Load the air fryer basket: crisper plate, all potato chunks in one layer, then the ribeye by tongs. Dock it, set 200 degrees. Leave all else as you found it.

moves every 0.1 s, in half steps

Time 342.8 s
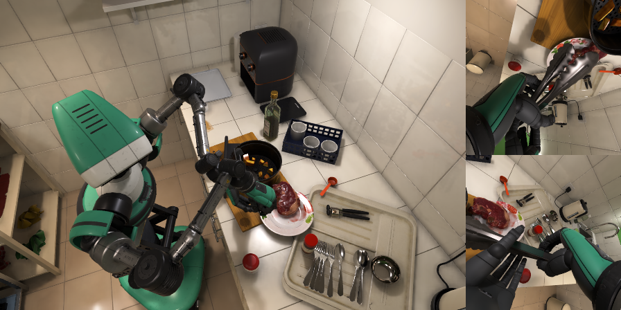C550 R520713371493598483600507498011t513533624i524558625m507559625r490543556l478542551e452684311 L519718389599510488514407534062t515491624i521413625m504415625r488416621l473414609e454672478

Rt505522492m499491496 L433492509t500499500
Rt507522492 L421490510i500504500e473478516
R498500500i498486494m499490495 L431490510
Rm500493497 L448494508i500501500
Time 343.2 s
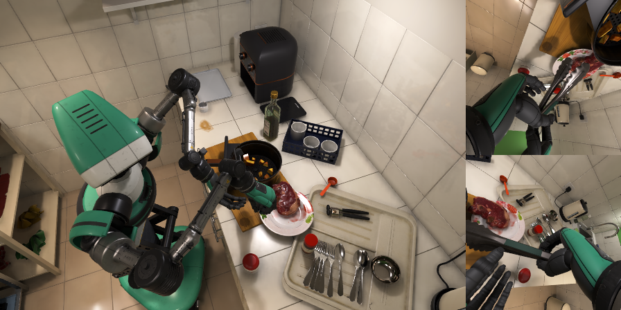C550 R519713371493598483600507498009t514533624i524558625m506557624r490543556l478542551e452684311 L504716390599510487514407534058t515490624i521417626m504416626r488416621l473414609e450668481

L474496504i500499500
Ri496485493 L492498501
hold
hold
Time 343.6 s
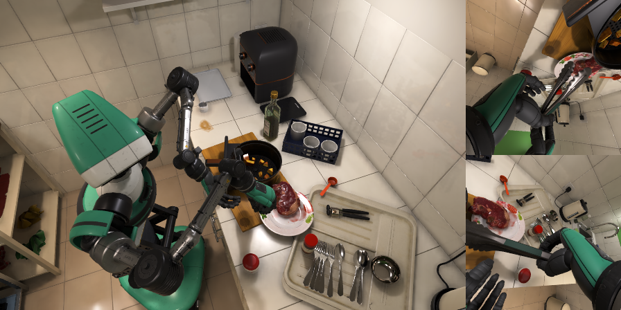C550 R520713371493598482600507498009t514533624i522558625m507557624r490543556l478542551e452684311 L501716391599510488514407534058t515490624i521417626m504416626r488416621l473414609e449668482

R515504487500504498500 L502496504496494502500t500497500i500503500m500503500r500503500l500503500
R534512471498508498500 L509490507490488503500t500492500i500508500m500509500r500508500l500509500
R553522456496510500500 L515486511482484505500t500488500i500512500m500512500r500512500l500512500
R564532449496512500500 L519482515479480508500t500489500i500512500m500513500r500512500l500512500
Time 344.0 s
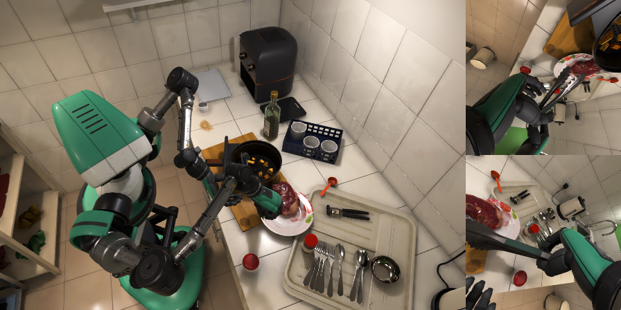C550 R526715365492598481600506493009t515533624i522559625m507556624r490543556l478542551e453686311 L503714392599512494514410542043t515483624i521424626m504424626r488424621l473423609e449668483

R570542444496516500500 L522478518475476510500t500490500i500513500m500513500r500512500l500512500
R572548442498518500500e515522513 L520476519475474510500t500490500i500512500m500512500r500511500l500512500
R566552447500516498500e515520513 L519476517475474510500t500490500i500507500m500506500r500505500l500505500
R556556453500514498500 L521478516475476510500t500499499i500503499m500502499r500505500l500504500
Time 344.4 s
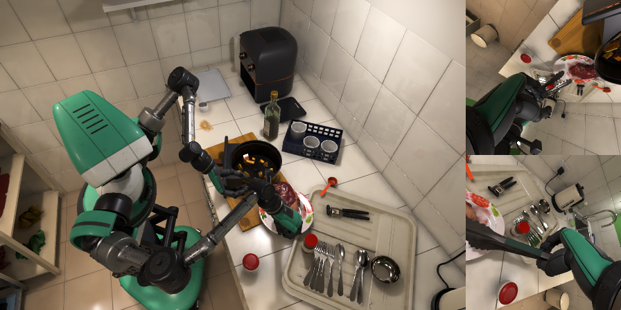C550 R541725354489597481598507481009t515533624i522559625m507556624r490543555l478542551e456691314 L507710397598520509511420560016t515470625i521439626m504439626r488437621l473436609e448670485

R535556467500510498500 L524478518473476508500t500493498i500507498m500504499
R517558481502506498500 L524480518473474508500t499497500i500501500m500502500
R504554480504502498500 L522480518475474510500t500494499i500502499m500501499e496500504
R498552470508500499500 L522482518475474510500t501488496i499506498m500503498
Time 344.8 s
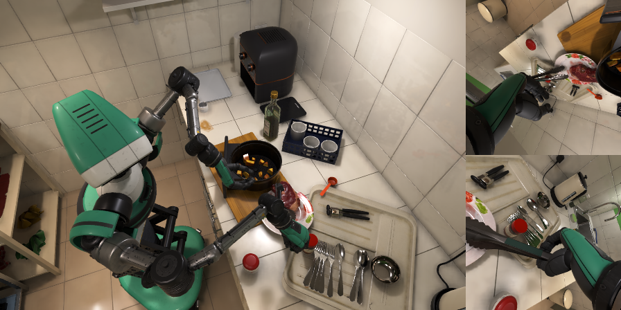C550 R546737348489598482597507477009t515533624i522558625m507556624r490543556l478542551e457696313 L512706401593530522504434575009t515465624i521442625m504441625r488440621l473438609e448671487

R495554464508498501500 L523484516475474508500t500501500i500499500m499500500
R497552466t505519493i499487495m499495497 L527486516475474510500t500497499i500501500m500501500
R498548474502498502500t504514495i500489496m499497498e490516479 L530490518475474510500t501492498i500503499m500502500
R498538480 L530492518477474510500t501487496i499507498m500504499
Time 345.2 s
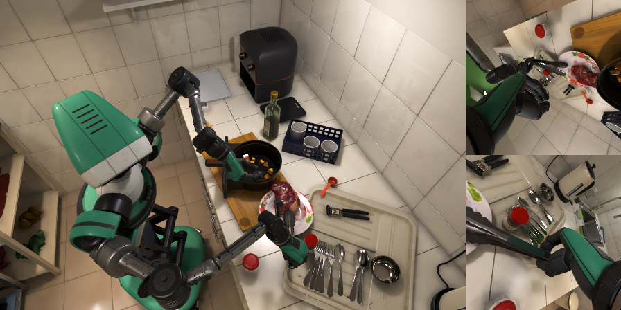C550 R545748341488598486597509478010t515533624i522558625m506558625r490543556l478542551e455701307 L517704405585542532492450586000t516459622i521445624m504443624r488440621l473438609e449672488

R499520490m500495497 L528494518477474508500t499507503i500496502m500498501
L527496516475474508500
L529498516475472510500
L531500516477472510500e506502496
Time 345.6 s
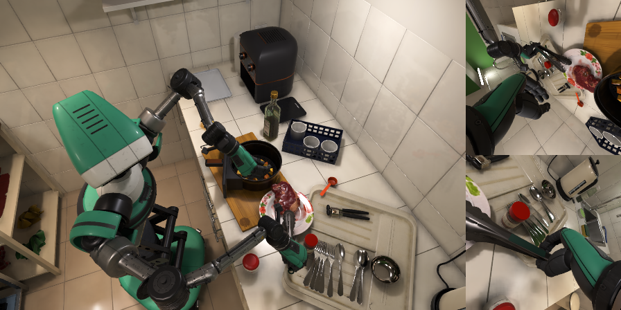C550 R545751340488598486597509478010t516533623i524558624m507558625r490543556l478542551e455702306 L523703409574554539478465591008t515464624i521442626m504441625r488440621l473438609e450674488

L531504514477474508500i500499500e506502496
L533506513477474508500e506506498
L533508515477472510500
L531508516477474510500
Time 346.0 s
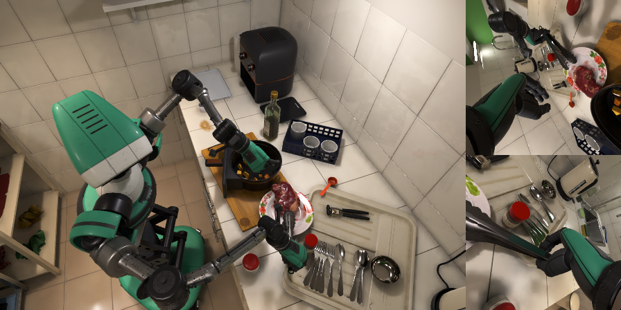C550 R545751340488598486597509478010t516533623i524558624m507558625r490543556l478542551e455702306 L530705413562566542461479590009t515465625i521441626m504441625r488440621l473438609e452675486

L521504510486484505500
hold
hold
hold
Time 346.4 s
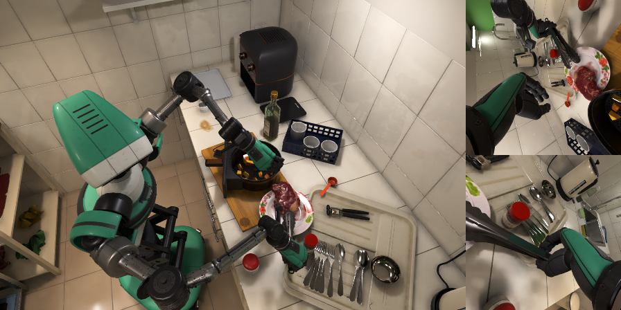C550 R545751340488598486597509478010t516533623i524558624m507558625r490543556l478542551e455702306 L533706414557570542455483588009t515465625i521441626m504441625r488440621l473438609e453676486

hold
L514506505490488503500
L529512512481478508500
L535516515477472510500
